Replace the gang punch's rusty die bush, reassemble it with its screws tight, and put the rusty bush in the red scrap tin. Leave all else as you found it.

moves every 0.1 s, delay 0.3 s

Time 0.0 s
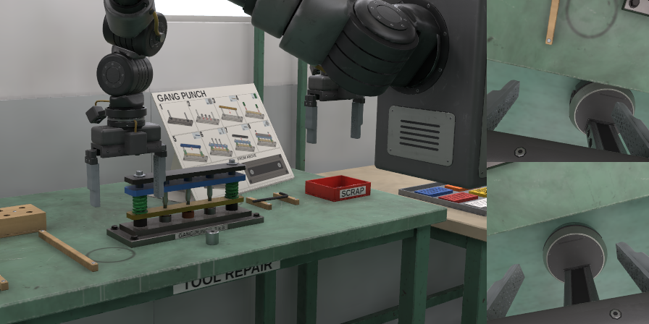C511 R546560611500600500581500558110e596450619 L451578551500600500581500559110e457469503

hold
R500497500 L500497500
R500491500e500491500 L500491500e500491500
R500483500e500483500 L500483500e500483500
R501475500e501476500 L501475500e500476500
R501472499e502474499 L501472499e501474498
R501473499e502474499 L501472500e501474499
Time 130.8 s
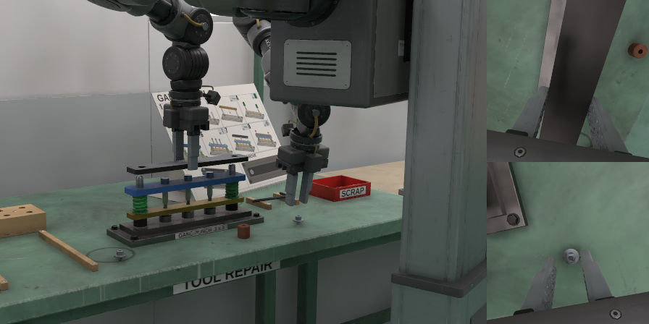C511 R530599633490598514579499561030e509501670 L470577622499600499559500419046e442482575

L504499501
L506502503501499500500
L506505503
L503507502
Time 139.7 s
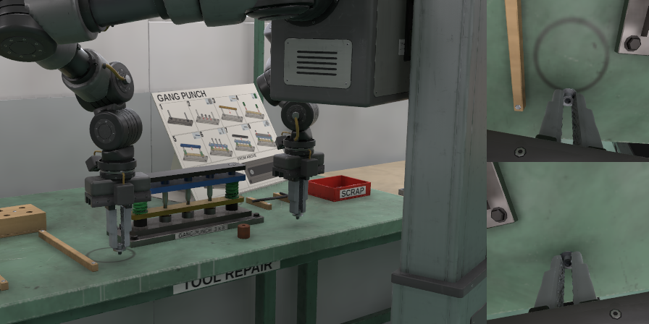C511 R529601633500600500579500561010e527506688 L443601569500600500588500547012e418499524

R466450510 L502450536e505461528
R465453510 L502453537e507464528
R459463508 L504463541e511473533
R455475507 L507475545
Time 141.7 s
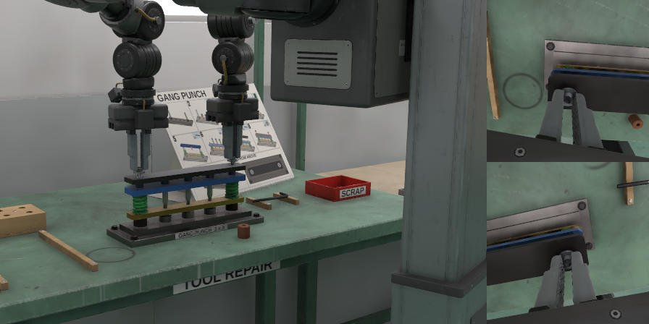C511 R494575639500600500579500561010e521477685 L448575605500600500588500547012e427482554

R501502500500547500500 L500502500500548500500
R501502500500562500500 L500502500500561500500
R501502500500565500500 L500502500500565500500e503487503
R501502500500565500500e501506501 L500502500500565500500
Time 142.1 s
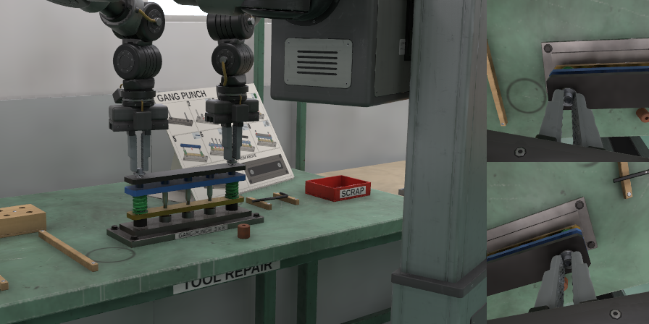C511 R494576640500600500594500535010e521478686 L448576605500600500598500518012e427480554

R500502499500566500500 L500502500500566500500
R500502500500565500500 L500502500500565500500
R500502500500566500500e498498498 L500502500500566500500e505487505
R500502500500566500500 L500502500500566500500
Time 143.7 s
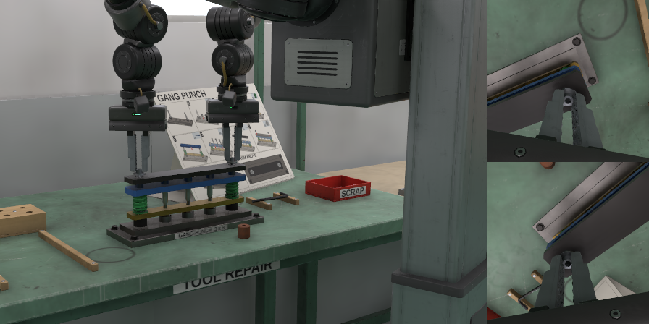C511 R494576639500600500400500506010e522482686 L448576605500600499402500522012e432467560

R501502501500566500500 L500502500500567500500
R501502501500565500500e501506501 L500502501500566500500e498502498
R501502501500561500500e499495499 L500502500500561500500
R501502500500541500500 L500502500500540500500
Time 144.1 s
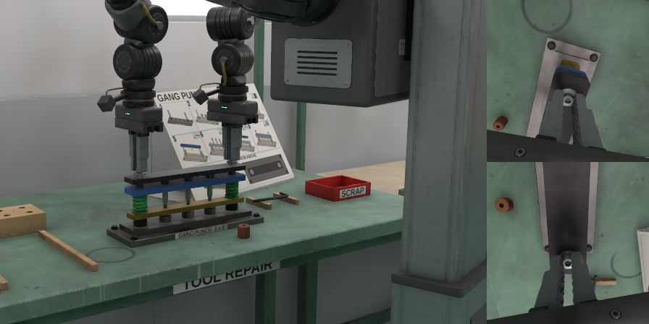C511 R494576639499600500441500581010e522482687 L448576605500600500455500590012e432467560

Re498494498 L500502500500518500500
hold
R501502500500500499500
hold
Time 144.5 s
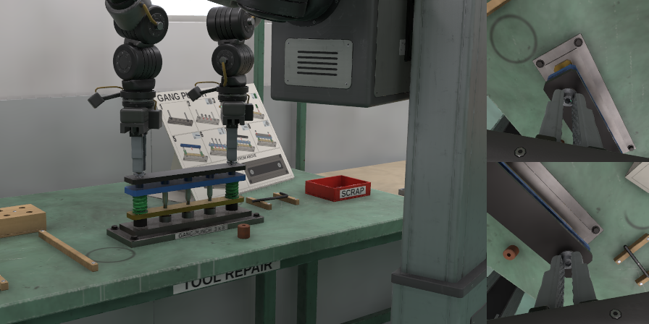C511 R494576639499600500495500600010e522480686 L448576605499600500512500599012e433466560

hold
hold
R501502500500500500511 L500502500500500500510
L500502500500500500509
hold
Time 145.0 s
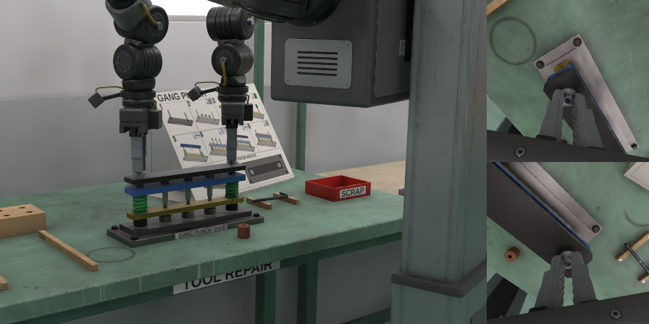C511 R494576639500600500496500600010e522480686 L448576605499600500512500599012e433466560

R500500500
R500499500500486500500 L500500500500486500500
R500499500500463500500 L500499500500463500500
R500500500500444500500e498493497 L500499500500444500500
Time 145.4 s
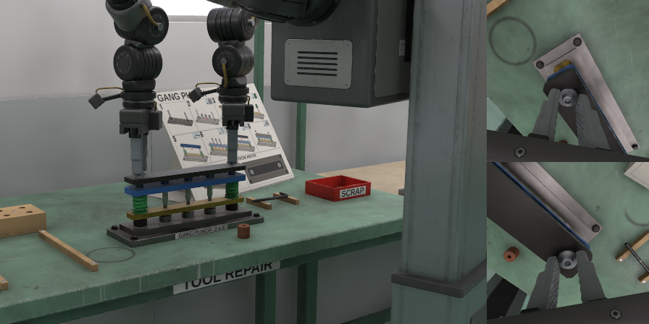C511 R494576640500600500496500600021e522480686 L448576605499600500513500599021e433467560

R500500500500437500500 L500500500500437500500
R500499500500435500500 L500500500500435500500
R501499500500434499500 L500500500500434500500
R501500500500435499500e497491496 L500500500500435500500
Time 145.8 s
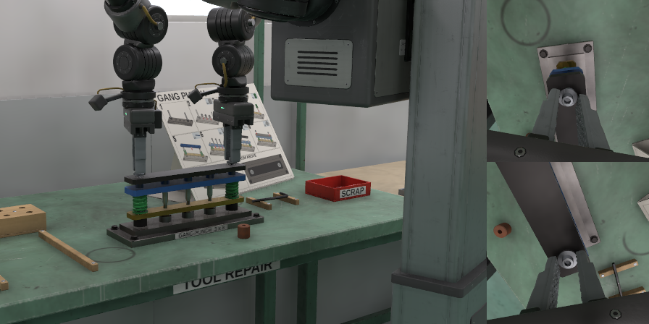C511 R494576639500600500437500578021e521478685 L448576605500600499451500587021e431470559

R500500500500435500500 L501500500500436500500
R500499500500435500500 L500500500500435500500
R500500499500435500500e497492496 L500500500500435501500
R500500499500436500500 L500500500500435500500
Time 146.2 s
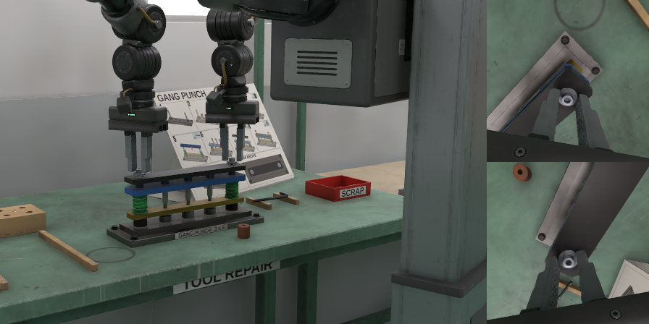C511 R494576640500600500400500500021e520475684 L448576605500600499401501517021e428476556

R500500500500435500500 L500500500500435500500e497511496
R500499500500435500500 L500500500500435500500e500501500
R500500501500434500500 L501500500500435500500
R500500500499435500500 L501499500500435500500e499501499
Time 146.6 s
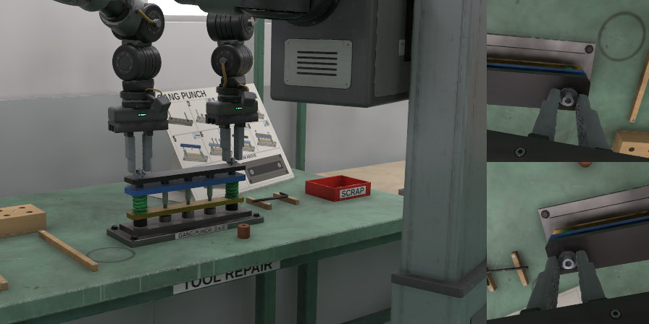C511 R494576639501600500436501423021e519472683 L448576605501600500425500434021e427482554

R501500500499435500500 L500500500500435500500e500498500
R500499500500435500500 L500499501500435500500
R500500500500435500500e498491494 L500500500499435500500e501499501
R500499500500435500500 L500499499499435500500e499499499
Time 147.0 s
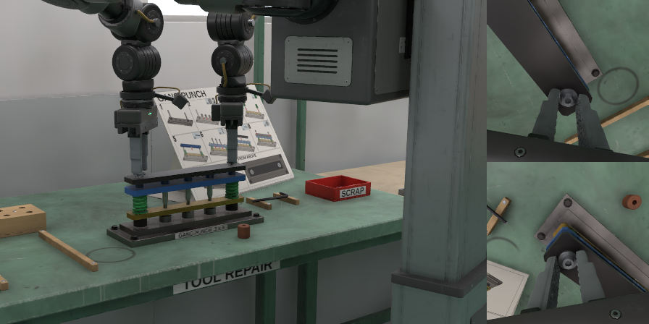C511 R494576639500600500520500402021e518469681 L448576605500600501503501400021e427481554

R500499500500435500500e501498500 L500500500500435500500e500498502
R501499500500435500500 L501499500500435500500e499498499
R500500500500436500500 L500499500500435500500
R500501500500434500500 L500500500500434500500e500500500
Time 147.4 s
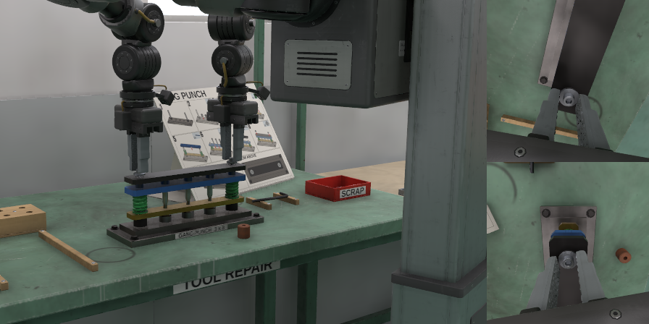C511 R494576639500600501589500454021e518467680 L448576605500600500580500440021e427482554

R500499499500434500500 L500500500500434500500e500497501
R500499499500447500479e499497498 L500500499500448500479
R500499500500472500500 L501500500500472500500
R501501501500492499500
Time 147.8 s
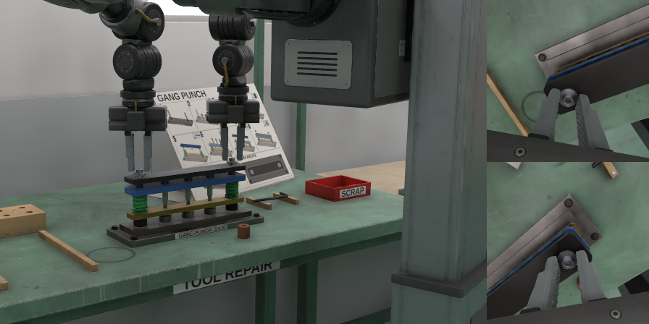C511 R494576639499600500592500540021e518465679 L448576605500600500597500523021e427481554

R500499501 L500499501500499500500
R500500501500500500500
hold
R500500501500514500500 L500499501500514500500
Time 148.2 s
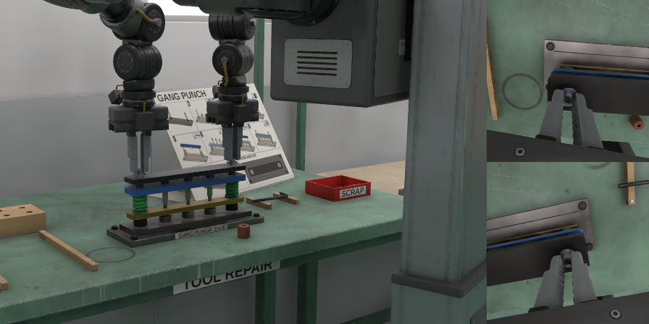C511 R494576639500600500579500561010e518465679 L448576605500600500588500547012e427482554

R500500501500537500500 L500499501500537500500
R500500501500556500500 L500499501500556500500e503488504
R500500501500564500500 L500499501500564500500
R500500501500565500500 L500499501500565500500
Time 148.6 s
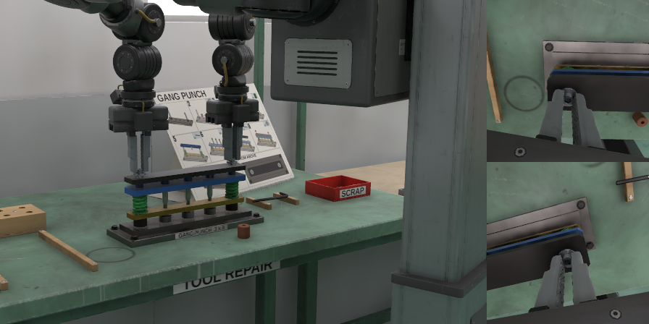C511 R494576639500600500590500544010e518466680 L448576605500600500596500528012e427481554

R501500501500565500500e502505503 L500499501500565500500e504486504
R501500501500565500500 L500499500500565500500
R501500501500565500500 L500499500500565500500e506484506
R501500501500565500500 L500499500500565500500
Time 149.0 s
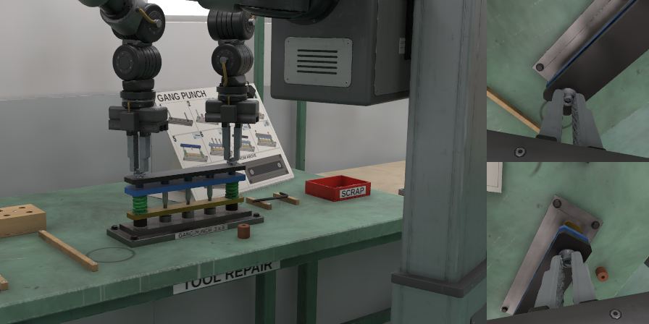C511 R494576639500600500591500458010e519469681 L448576605500600500583500444012e428476556

R501500501501565500500 L500499500500565500500
R501500501500566500500e501506503 L500499501500565500500e507486506
R501500501500566500500 L500499500500566500500
R502500500500566500500 L500499500501566500500e504491503
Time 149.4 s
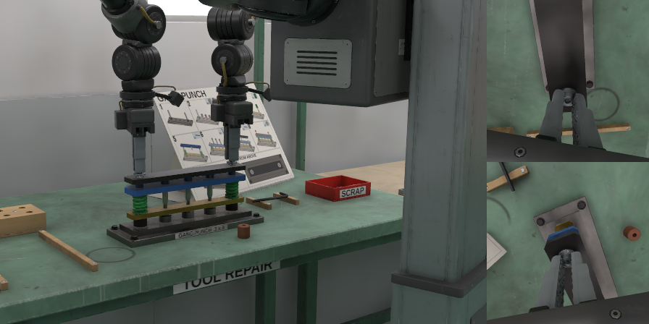C511 R494576639500600500526500404010e520472683 L448576605501600500509500400012e430471558

R502500500500565499500 L500499500501565500500
R501500500500564499500 L500499500501565500500e500501500
R501500500500564499500 L500499500501565501500
R501500500500565500500e502506502 L500499500501565500500e497504497
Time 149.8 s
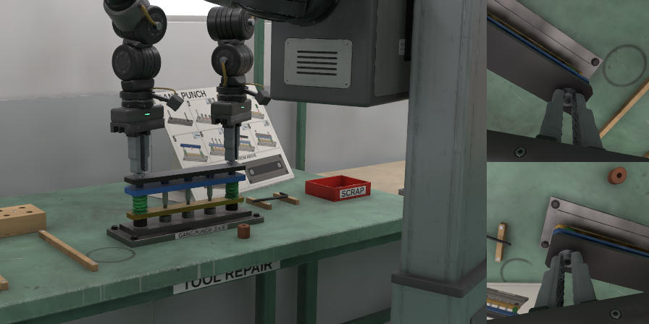C511 R494576639500600500441500419010e520475684 L448576605501600500428500430012e432467560

R501500499500566500500 L500499500500565500500
R501500499500566500500 L500499500500565500500e498503498
R501500499500565500500 L500499500500565500500
R501500499500565500500e502506502 L500499500500565500500e499500499
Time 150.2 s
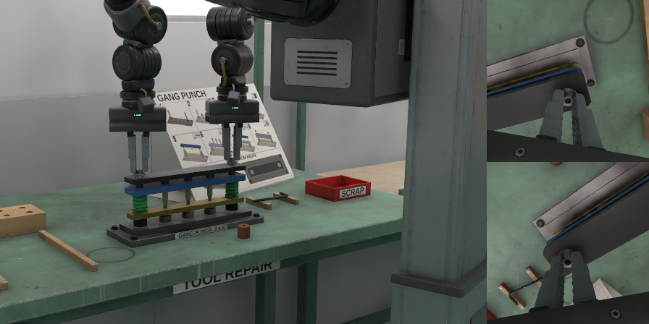C511 R494576640500600500400500495010e521478685 L448576605500600500401500512012e432468559

R500500499500565500500 L500499500500565500500
R500500500500565500500 L500499500500565500500e500501500
R500500500500565500500 L500500500500565500500e500500500
R500500500500552500500 L500499500501552500500
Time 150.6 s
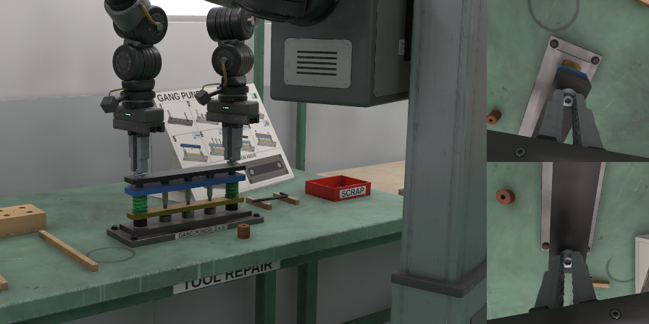C511 R494576639500600500433500574010e522481686 L448576605500600500446500584012e432467560

R500500500500528500500 L500499500500528500500
L500499500500509500500
hold
hold
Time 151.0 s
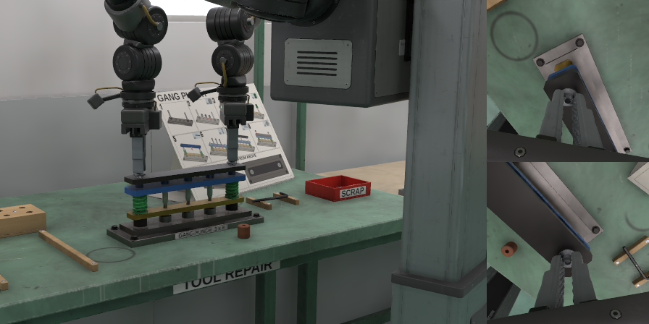C511 R494576639500600500495500600010e522483687 L448576605500600500511500599012e432467560

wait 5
R500500500500500500511 L500499500500500500510
hold
hold
L500499500
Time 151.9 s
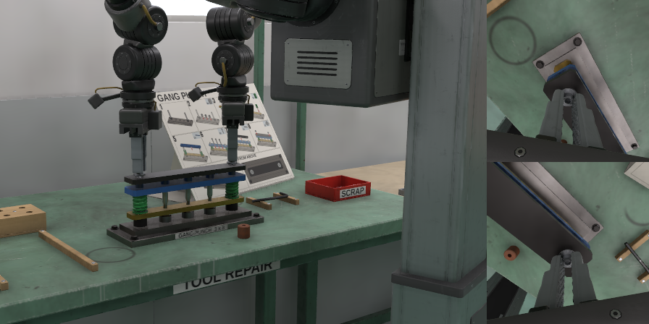C511 R494576639500600500495500600010e522483687 L448576605500600500512500599012e432467560

R500500500500487500500 L500500500500487500500
R500500500500463500500e499495499 L500500500500463500500
R500499500500444500500 L500500500500444500500
R500499500500436500500e499491499 L500500500500436500500
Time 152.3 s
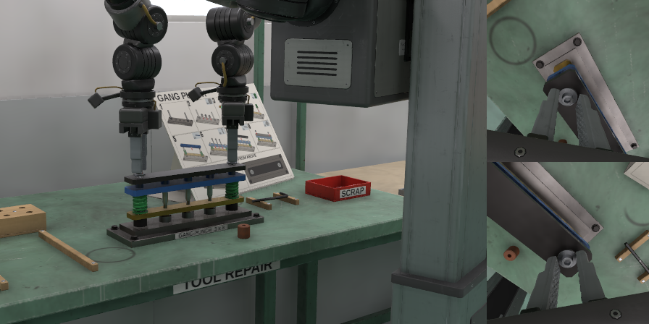C511 R494576639500600500490500600021e522483687 L448576605500600500507500600022e432467560

R500499499500436500500 L500500500500436500500
R500500500500435500500 L500500499500435500500
R501500500500434500500e497492496 L500500500500434500500
R500500500500434500500 L500500500500434500500
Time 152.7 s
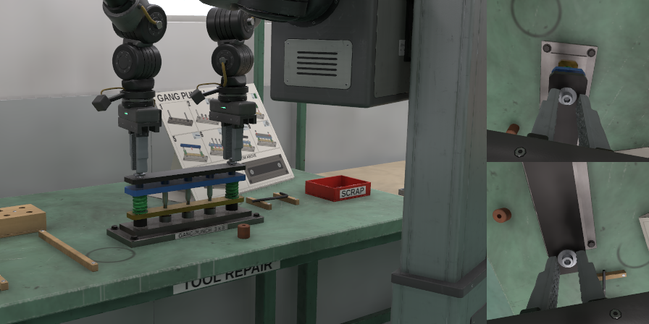C511 R494576639500600500422500562021e522480686 L448576605500600500433500575022e430472557

R500500500500435500500 L500500500500435500500
R500500499500435500500e498493497 L500500499500435500500
R500499500500435500500 L501500500499436500500e497510497
R500499500500434500500 L500500500499434500500
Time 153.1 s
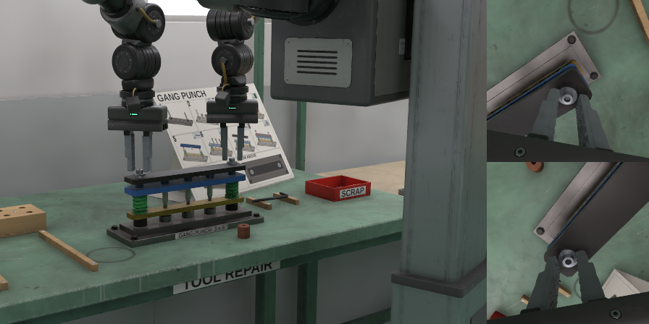C511 R494576639500600500403500478021e521478685 L447576605500600500400500494022e428478555

R500499500500434500500 L501500500500434500500e500502500
R501501500500435500500 L500501500500434500500
R500500500500434500500e498492496 L500499501500435500500e499500501
R500500500500435500500 L500500500500435500500e500498500
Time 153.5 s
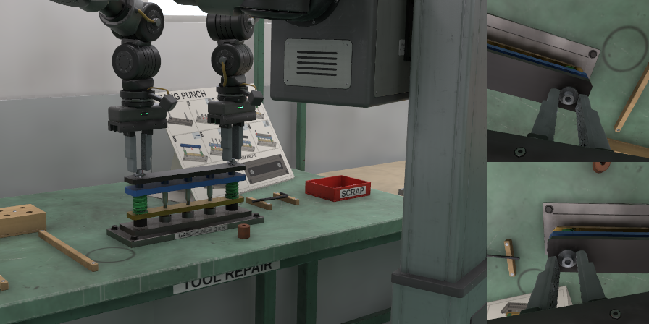C511 R494576639500600500455500411021e520475684 L448576605500600500441500419022e427482554

R500499500500434500500 L500500500500434500500
R501500500500435500500e499492498 L501500499500435500500e501499500
R500499500500436500500 L500499500499436500500e500498501
R499500500500436500500 L500499500500436500500e501496501
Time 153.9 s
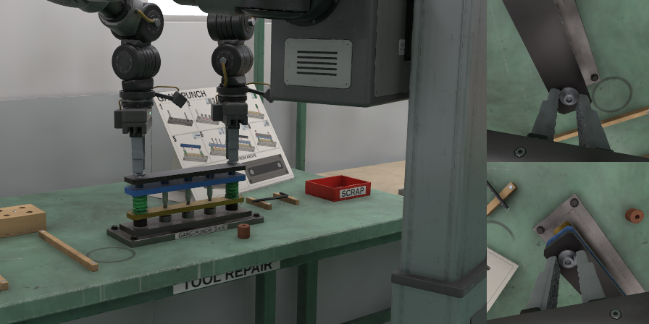C511 R494576639500600501542500409021e519472682 L448576605500600501526501403022e427482554

R500500500500435499500 L500500500500435500500e500499500
R500500500500434500500 L500500500500434500500
R500499500500435500500 L500500500500435499500e500499500
R500500500500435500500 L501501499500435499500e500499500
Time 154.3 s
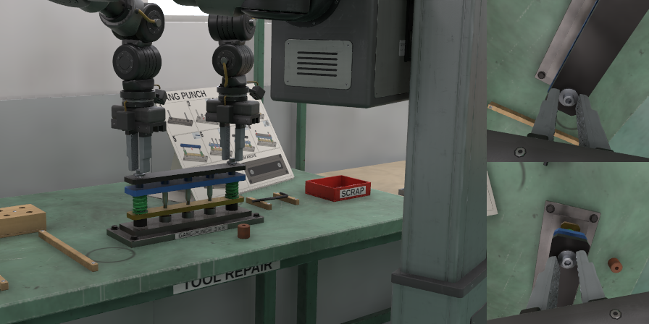C511 R494576639500600501597500475021e518469681 L448576605500600501591501459022e427481554

R500500500500449500479 L500499500500449500478
R501500500500471500500 L501500499500471500500
hold
R501500500500499499500 L500500500
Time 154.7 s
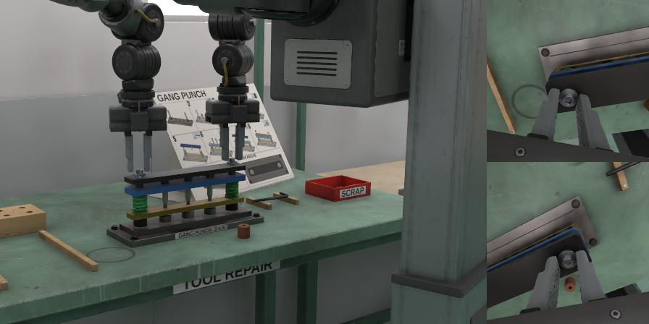C511 R494576639499600500584500555021e518466679 L448576605500600500592500539021e427481554

hold
hold
R501500500500514500500 L500500500500513500500
R501500500500537500500e501502502 L500500500500537500500
R501500500500557500500 L500500500500557500500
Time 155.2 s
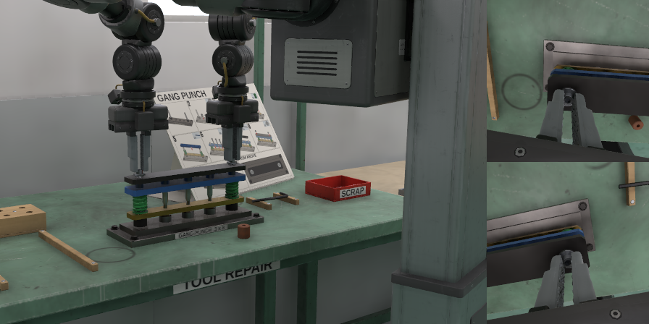C511 R494576639499600500579500561010e518466679 L448576605500600500588500547011e427482554

R501500500500565500500 L500500500500565500500e504486505
R501500500500566500500 L500500500500565501500
R501500500500566500500e502506504 L500500500500565501500
R501500500500566500500 L499500500500566501500
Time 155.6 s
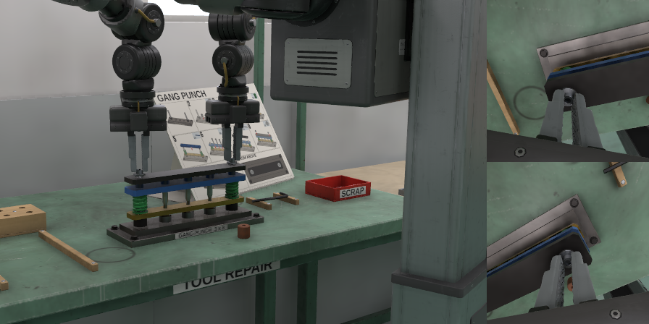C511 R494576639499600500599500513010e518468680 L448576605500600500600500496011e427479555

R501500500500565500500 L499500500500565500500e505485505
R501500500500566500500 L499500500500565500500
R501500500500566500500e502506504 L500500500500565500500
R501500500500565500500 L500500500501565501500
